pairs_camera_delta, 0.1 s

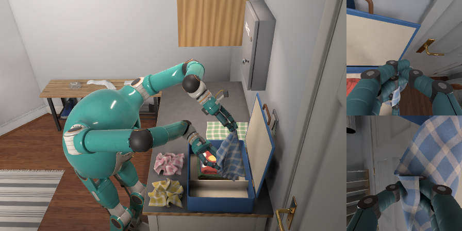R 188 211 1293, 58 66 -48, 81 -37 46, 0, tips 0 -5 147, 12 7 148, -12 6 147. L 231 45 1201, 69 72 9, -20 32 -93, 0, tips 0 3 143, 12 0 145, -12 3 144. Base. Camera 1187, -4 -80 -59

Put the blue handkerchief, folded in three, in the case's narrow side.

R: position x=-13 y=-8 z=-2 rotation rx=+3.9 ry=-6.9 rz=-0.6 grip=+1 thumb thumb_x=+0 thumb_y=+16 thumb_z=-8 index index_x=+0 index_y=-12 index_z=-6 middle middle_x=+0 middle_y=-12 middle_z=-5 | L: position x=+5 y=+8 z=+1 rotation rx=+0.2 ry=-0.5 rz=+0.7 thumb thumb_x=+0 thumb_y=-11 thumb_z=-6 index index_x=+0 index_y=+11 index_z=-6 middle middle_x=+0 middle_y=+7 middle_z=-4 | base forward=+0 left=+0 turn_left=+0.0
